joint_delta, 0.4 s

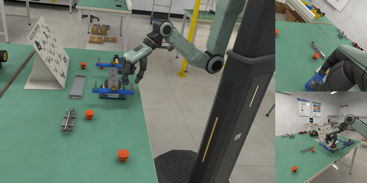R joints -74 -5 130 7 -86 -6, 153 430 953, -2 6 -100, 13 99 5, 13, tips 20 33 149, 21 79 150, 8 52 89, -13 48 79. Torso joints 703. Base. Camera -626 1004 1432, 69 -54 -48, -56 -82 11

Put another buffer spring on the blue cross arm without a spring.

R531498525501477502499t500500500i500500500m500500500r500500499 B500500500
